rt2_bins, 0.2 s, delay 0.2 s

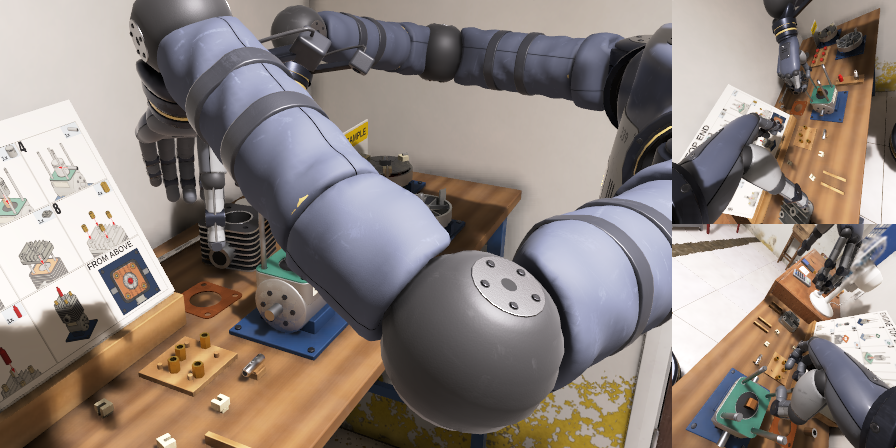R 531 7 1003, -2 -1 -100, 21 98 -1, 15, tips 17 26 107, 17 68 107, 6 43 74, -10 41 72, -21 40 59. L 516 244 1091, 0 0 -100, -52 85 0, 96, tips 15 12 123, 21 -106 124, 4 -106 125, -13 -107 122, -28 -104 102. Base. Camera 225 841 1380, 24 -88 -42, -97 -26 -1

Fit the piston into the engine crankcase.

0 128 128 136 128 128 128 214 128 128 128 128 128 128 128 128 128 128 128 128 128 128 128 128 128 128 128 128 128 0 128 128 128 128 128 128 128 128 128 128 128 128 128 128 128 128 128 128
